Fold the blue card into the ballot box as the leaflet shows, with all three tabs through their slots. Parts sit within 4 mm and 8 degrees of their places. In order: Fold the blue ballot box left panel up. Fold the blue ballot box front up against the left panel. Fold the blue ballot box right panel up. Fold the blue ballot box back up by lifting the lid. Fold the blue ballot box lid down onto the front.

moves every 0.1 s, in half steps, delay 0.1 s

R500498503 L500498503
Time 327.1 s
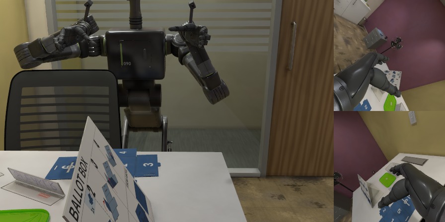C516 R419517526547541422416495446096t515488623i521606624m504606625r487607622l472604602e348533585 L515507515446500416417486554096t515512623i521394624m504394625r487393622l472396602e553574586

R502490504e517526491 L499488504e464510494
R502472504497500500500e547562484 L500472506497500500500e408518488
R502456504e578584480 L499454504e361510489
R499500501 L503500503500500500500e518492501
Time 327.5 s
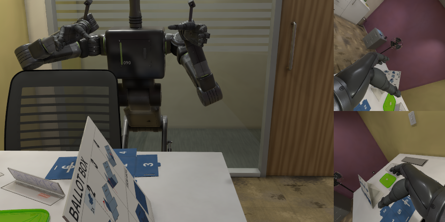C516 R419516526547541422416494446096t515488623i521606624m504606625r487607622l472604602e349535584 L515508514446500416417486554096t515512623i521394624m504394625r487393622l472396602e539579585

R499498501500500500500 Le587460506
L505488510499498499500
hold
hold
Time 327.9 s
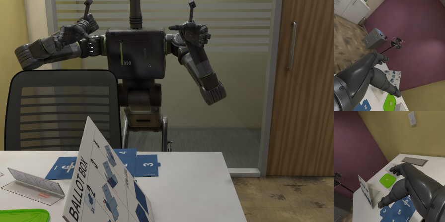C516 R418515526547540422416494446096t515488623i521606624m504606625r487607622l472604602e349535584 L515507515446500416417486554096t515512623i521394624m504394625r487393622l472396602e549575585

R499498501500500500500 L500496503
Re494488503
Re492480506
hold
hold
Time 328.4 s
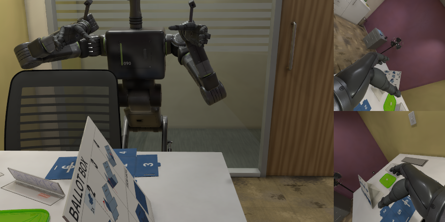C516 R418515526547540422416494446096t515488623i521606624m504606625r487607622l472604602e348532585 L515506515446500416417487554096t515512623i521394624m504394625r487393622l472396602e550574585

hold
hold
hold
B500501500
B501505497
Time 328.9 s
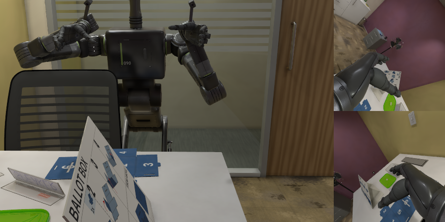C516 R418515526547540422416494446096t515488623i521606624m504606625r487607622l472604602e348532585 L515506515446500416417487554096t515512623i521394624m504394625r487393622l472396602e550574585

B502512493
B503519489
B504527485
B506535481
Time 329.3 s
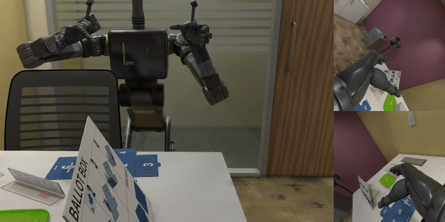C516 R420515526546540421415495448096t515488623i521606624m504606625r487607622l472604602e351532586 L517506513444500417418487556096t515512623i521394624m504394625r487393622l472396602e553574583

B508541477
B509547473
B509552470
B510558468
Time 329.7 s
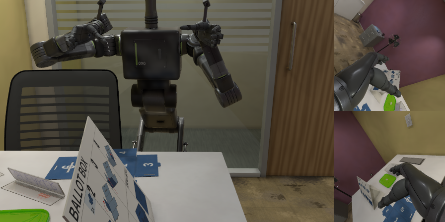C516 R430515525540540418411494454096t515488623i521606624m504606625r487607622l472604602e364532590 L525506505438500421422487561096t515512623i521394624m504394625r487393622l472396602e564574574

B512562466
B513567462
B514570460
B514572460
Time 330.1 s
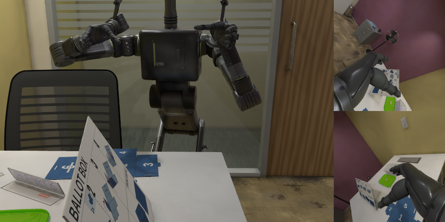C516 R443515523531540414407494464096t515488623i521606624m504606625r487607622l472604602e383532594 L535506493430500428429487569096t515512623i521394624m504394625r487393622l472396602e581574558

B514572460
B514573459
B514572459
B514572459
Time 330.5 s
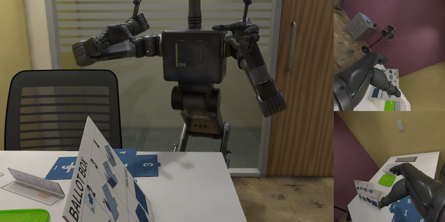C516 R458515518521540411403494475096t515488623i521606624m504606625r487607622l472604602e406532596 L546506478422500437438487577096t515512623i521394624m504394625r487393622l472396602e599574537

B514570460
B513568462
B512565464
B511560466
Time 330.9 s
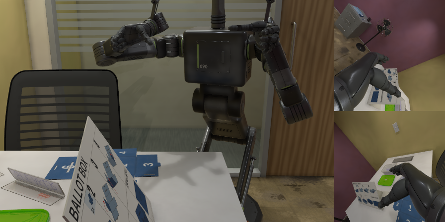C516 R473515511509541409401494488096t515488623i521606624m504606625r487607622l472604602e434532595 L555507460415500447448486584096t515512623i521394624m504394625r487393622l472396602e616574509

B511555469
B509549472
B508543476
B506536479
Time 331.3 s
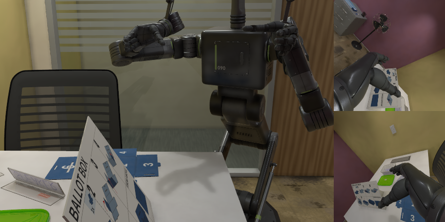C516 R481515506502541409400494495096t515488623i521606624m504606625r487607622l472604602e447532593 L560507449411500454454486588096t515512623i521394624m504394625r487393622l472396602e623574495

B505530483
R499498504 B504523487
B503516492
B501508496
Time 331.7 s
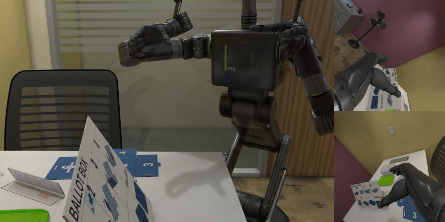C516 R486515503498541409400494500096t515488623i521606624m504606625r487607622l472604602e458532591 L562506442409499458459486590096t515512623i521394624m504394625r487393622l472396602e628574483

hold
hold
hold
hold
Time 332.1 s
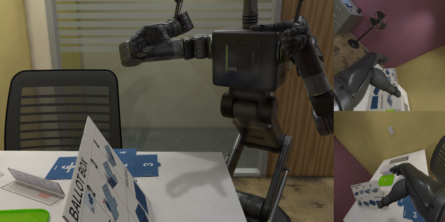C516 R486515504498540409400494500096t515488623i521606624m504606625r487607622l472604602e458532591 L561506442409500458459487590096t515512623i521394624m504394625r487393622l472396602e628574482

hold
hold
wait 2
Lm500503500
Li498500500m500520498r500513502l500503502
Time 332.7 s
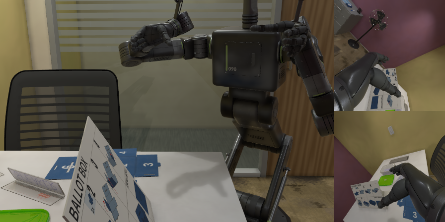C516 R486515503498540409400494500096t515488623i521606624m504606625r487607622l472604602e458532591 L562506442409500458459487590096t515512623i521394624m504394625r487393622l472396602e628574482

Li496500500m500547483r500540494l502524507
Li495500500m502555459r502561468l506556494
Lm502538454r503550450l507560465
Li498500500m502515468r502524457l504537454
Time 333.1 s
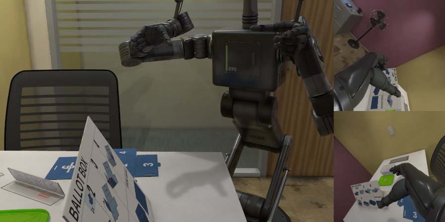C516 R486515503498540409400494500096t515488623i521606624m504606625r487607622l472604602e458532591 L562506442409500458459487590079t515512623i517394624m504442607r487437613l474425609e628574482

Lr501505479l501509465
hold
Lm500500499r500500495l501499495
Rm500497500 Lr500499495
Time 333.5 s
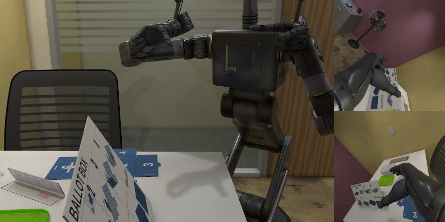C516 R486515503498540409400494500096t515488623i521606624m504606625r487607622l472604602e458532591 L562506442409500458459487590072t515512623i515395624m506457575r490461571l478461561e628574482

Ri498500500m500480498r500487501l500497502
Ri496500500m500453483r500460494l502476507
Ri495500500m502445459r502439468l506444494
Rm503461454r503450451l507440465
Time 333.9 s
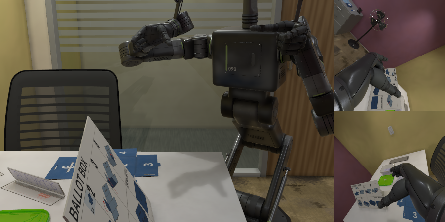C516 R486515503498540409400494500084t515488623i518605624m504569616r487577620l473588608e458532591 L562506442409500458459487590072t515512623i515394624m506456575r490460566l479461560e628574482

Ri498500500m502485468r502476457l504463454
Rr501495479l501491465
Rm500500496
Rr500500495l501501495
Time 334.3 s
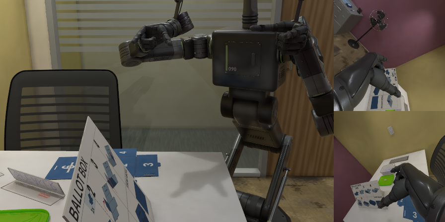C516 R486515503498540409400494500071t515488623i515605624m506543575r490539571l478538562e458532591 L562506442409500458459487590072t515512623i515394624m506456575r490460566l479461560e628574482

R494502497504496501500r500501495 L491506510496504496500
R483506489512492505500 L478520521493510490500
R468512481520486508500 L460536534487516482500
R459516476527482509500 L448546545482522478500
